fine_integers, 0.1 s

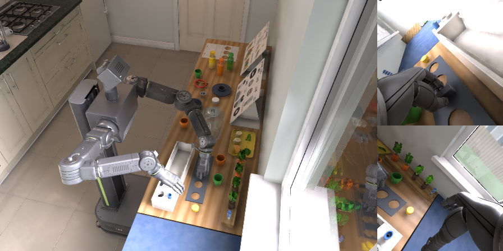R 468 -362 1111, 0 0 -100, 100 0 0, 81, tips 13 -10 103, 18 89 104, 3 90 105, -11 90 102, -24 88 86. L 550 -104 876, 0 1 -100, 0 100 1, 9, tips 13 -29 104, 20 -50 105, 5 -51 105, -8 -34 50, -18 -33 46. Base. Camera 731 -1112 2306, -17 68 -71, 97 23 0
46811,-36241,111136,-22194,-22194,0,8060,1255,-1035,10329,1774,8899,10427,331,8962,10528,-1054,8990,10218,-2366,8784,8576,54953,-10380,87588,19,-31399,-131,933,1259,-2855,10417,1952,-5029,10519,497,-5066,10486,-819,-3351,5026,-1777,-3321,4559,0,0,0

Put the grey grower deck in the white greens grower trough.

46828,-36246,111125,-22191,-22191,6,8060,1252,-1034,10329,1776,8898,10428,330,8961,10528,-1056,8989,10218,-2367,8783,8577,55076,-10389,90286,24,-31403,-130,0,1375,-4211,9942,1830,-4239,10249,497,-4366,10186,-819,-3451,4826,-1777,-3321,4359,-1,-2,-3
